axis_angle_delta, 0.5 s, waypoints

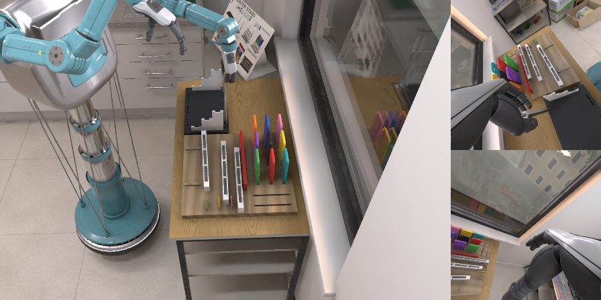R 539 -73 751, 0 0 -100, 100 0 0, 96, tips 15 -12 123, 21 106 124, 4 106 125. L 501 372 304, -31 27 -91, -70 59 41, 21, tips 16 -29 124, 21 -65 125, 4 -64 125. Base. Camera 1171 -928 1466, -31 59 -75, 89 46 0

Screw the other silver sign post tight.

right position: 0.0 0.0 0.0
left position: 0.1 0.2 -0.1; rotation: 0.00 0.00 1.00 61.8; thumb: 0.0 0.0 0.0; index: 0.0 -0.1 0.0; middle: 0.0 0.1 0.0
base: 0.0 0.0 0.0
